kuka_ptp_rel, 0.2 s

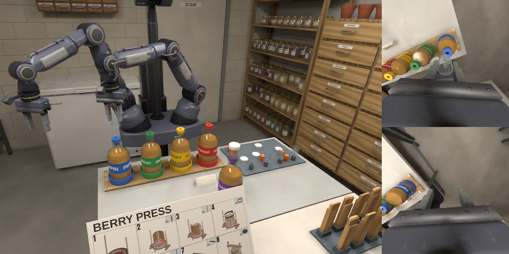R joints -18 9 -75 91 -3 70 -25, 280 -543 1031, 0 0 -100, -49 -87 0, 60. L joints -64 58 -7 52 -4 87 32, 338 -255 1058, 0 1 -100, -48 -88 -1, 35. Torso joints 492. Base. Camera 1269 -271 1447, -84 32 -43, 34 94 2

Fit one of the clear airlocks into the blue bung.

L: PTP_REL {A1 0.17, A2 0.97, A3 0.35, A4 0.04, A5 0.20, A6 -1.11, A7 -0.20}
L: GRIP(29.7)
